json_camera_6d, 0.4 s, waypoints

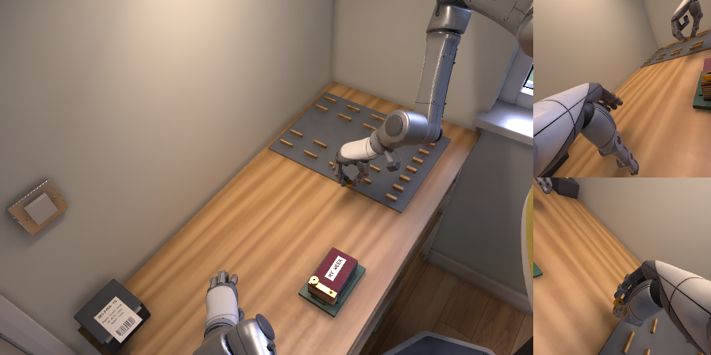R 227 9 1114, 9 66 75, -93 -21 29, 10, tips 17 38 133, 26 65 135, 6 62 135, -11 46 61. L -67 291 939, 14 37 92, 27 88 -39, 104, tips 9 10 133, 25 -112 135, 6 -113 135, -11 -113 131. Base. Camera 956, -9 -66 -75
{"right": {"position": [0.227, 0.009, 1.114], "rotation": [-0.350, 0.724, -0.594, -0.933, -0.211, 0.292], "gripper": 0.010, "thumb": [0.017, 0.038, 0.133], "index": [0.026, 0.065, 0.135], "middle": [0.006, 0.062, 0.135], "ring": [-0.011, 0.046, 0.061]}, "left": {"position": [-0.067, 0.291, 0.939], "rotation": [0.953, -0.303, -0.024, 0.270, 0.880, -0.392], "gripper": 0.104, "thumb": [0.009, 0.010, 0.133], "index": [0.025, -0.112, 0.135], "middle": [0.006, -0.113, 0.135], "ring": [-0.011, -0.113, 0.131]}, "base": [0.000, 0.000, 0.000]}

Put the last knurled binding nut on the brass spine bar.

{"right": {"position": [0.182, 0.074, 1.054], "rotation": [-0.336, 0.728, -0.597, -0.938, -0.202, 0.280], "gripper": 0.000, "thumb": [0.016, 0.047, 0.130], "index": [0.025, 0.058, 0.133], "middle": [0.007, 0.059, 0.133], "ring": [-0.011, 0.045, 0.061]}, "left": {"position": [-0.067, 0.292, 0.940], "rotation": [0.953, -0.303, -0.025, 0.270, 0.880, -0.391], "gripper": 0.104, "thumb": [0.009, 0.010, 0.133], "index": [0.025, -0.112, 0.135], "middle": [0.006, -0.113, 0.135], "ring": [-0.011, -0.113, 0.131]}, "base": [0.000, 0.000, 0.000]}
